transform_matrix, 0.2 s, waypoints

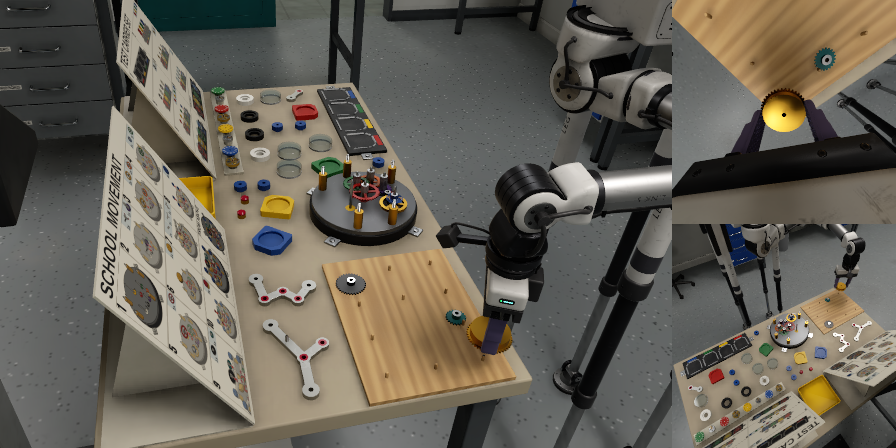R 548 346 76, 0 -1 -100, -46 -89 1, 55. Base. Camera 926 861 702, -21 -76 -61, -97 24 4
matrix: 0.888 -0.460 0.002 0.548 -0.460 -0.888 -0.009 0.346 0.006 0.007 -1.000 0.076; gripper: 0.055
base: 0.000 0.000 0.000

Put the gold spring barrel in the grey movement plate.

matrix: 0.888 -0.460 0.003 0.553 -0.460 -0.888 -0.008 0.330 0.007 0.006 -1.000 0.080; gripper: 0.045
